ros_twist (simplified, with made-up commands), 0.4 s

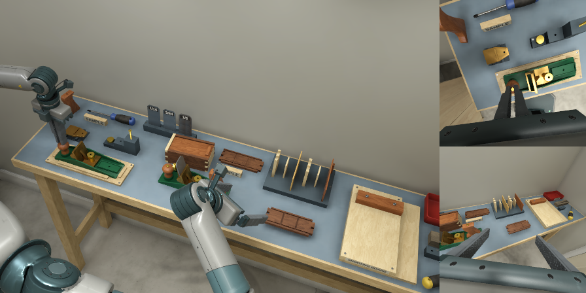R 565 -414 237, 73 -15 -67, -21 -98 0, 128. L 497 301 88, 0 0 -100, 16 -99 0, 9. Base. Camera -80 -747 1200, 58 38 -72, 59 -81 4

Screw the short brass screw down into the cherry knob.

right_twist: {linear: {x: 0.000, y: 0.000, z: 0.000}, angular: {x: 0.00, y: 0.00, z: 0.00}}
right_gripper: {position: 0.128}
left_twist: {linear: {x: 0.000, y: 0.000, z: 0.000}, angular: {x: 0.01, y: 0.00, z: -2.06}}
left_gripper: {position: 0.000}
cmd_vel: {linear: {x: 0.000, y: 0.000}, angular: {z: 0.000}}
